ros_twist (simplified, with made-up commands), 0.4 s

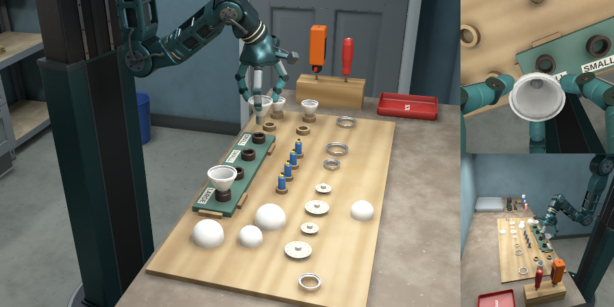R 350 103 133, 0 0 -100, -59 -80 0, 55, tips 0 -36 152, 31 18 152, -31 18 152. Base. Camera 972 -962 642, -49 73 -47, 84 55 -3

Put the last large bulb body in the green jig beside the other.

twist: {linear: {x: 0.050, y: -0.187, z: 0.007}, angular: {x: 0.00, y: 0.01, z: -0.72}}
gripper: {position: 0.039}
thumb: {thumb_x: 0.000, thumb_y: 0.000, thumb_z: 0.000}
index: {index_x: 0.000, index_y: 0.000, index_z: 0.000}
middle: {middle_x: -0.003, middle_y: 0.001, middle_z: 0.000}
cmd_vel: {linear: {x: 0.000, y: 0.000}, angular: {z: 0.000}}
